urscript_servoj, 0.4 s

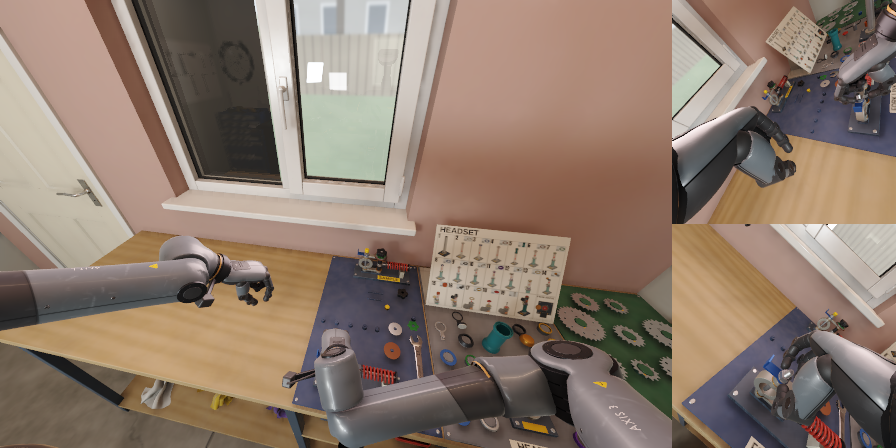R joints 54 31 -96 119 11 -85 105, 399 68 112, 1 2 -100, 99 12 1, 11, tips 18 28 107, 26 68 110, 6 44 75, -13 41 66. L joints 41 104 -61 135 84 -27 3, 470 268 231, 0 -1 -100, -73 68 -1, 3, tips 17 -32 123, 25 -60 125, 6 -44 75, -13 -40 66. Torso joints 764. Base. Camera 138 16 730, 81 12 -58, 15 -99 0
servoj([0.9455, 0.5439, -1.6723, 2.0803, 0.1862, -1.4870, 1.8319]) # right
rq_move(225) # right
set_thumb([0.018, 0.028, 0.107]) # right
set_index([0.026, 0.068, 0.110]) # right
set_middle([0.006, 0.044, 0.075]) # right
set_ring([-0.013, 0.041, 0.066]) # right
servoj([0.7119, 1.8233, -1.0690, 2.3520, 1.4745, -0.4733, 0.0519]) # left
rq_move(247) # left
set_thumb([0.017, -0.032, 0.123]) # left
set_index([0.025, -0.060, 0.125]) # left
set_middle([0.006, -0.044, 0.075]) # left
set_ring([-0.013, -0.040, 0.066]) # left
set_torso([0.764])
set_base([0.000, 0.000, 0.0000])

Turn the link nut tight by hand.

servoj([0.9666, 0.5561, -1.6521, 2.0329, 0.2265, -1.4496, 1.8065]) # right
rq_move(229) # right
set_thumb([0.018, 0.028, 0.108]) # right
set_index([0.026, 0.064, 0.108]) # right
servoj([0.7120, 1.8218, -1.0694, 2.3449, 1.4894, -0.4711, 0.0374]) # left
rq_move(245) # left
set_thumb([0.017, -0.033, 0.123]) # left
set_base([0.000, 0.000, -0.0059])
